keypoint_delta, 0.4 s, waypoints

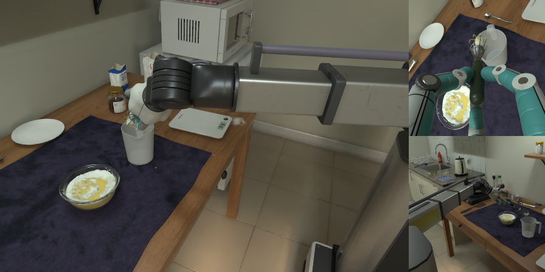R -139 342 607, -39 60 69, 74 66 -15, 13, tips 0 -13 146, 13 8 146, -13 7 146. Camera 598, 3 56 83, 100 -5 0

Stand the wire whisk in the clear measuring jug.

R501501515520506505500490507t500511495i486494493m514492492
